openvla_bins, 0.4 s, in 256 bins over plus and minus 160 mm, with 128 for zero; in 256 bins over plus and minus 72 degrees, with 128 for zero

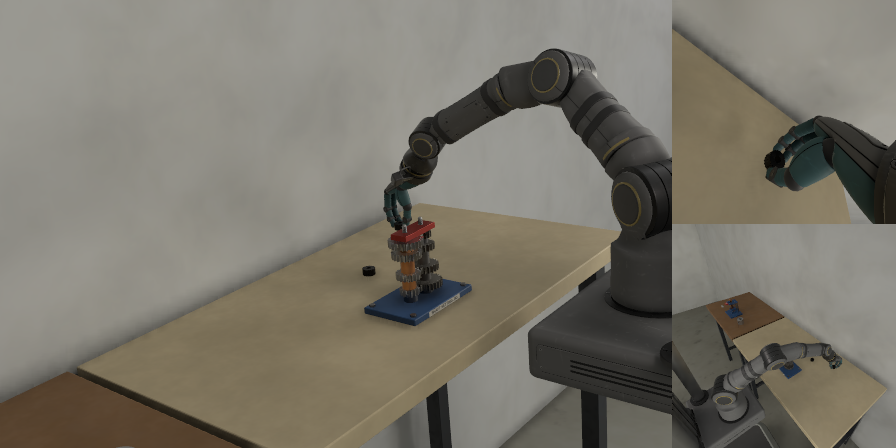R 132 -3 1804, 12 95 30, -52 -20 83, 17, tips 12 23 104, 21 54 105, 5 52 105. Base. Camera 624, -11 -94 -31

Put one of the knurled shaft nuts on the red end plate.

119 93 83 121 67 108 6 128 130 127 127 126 127 128 127 128 128 128 128
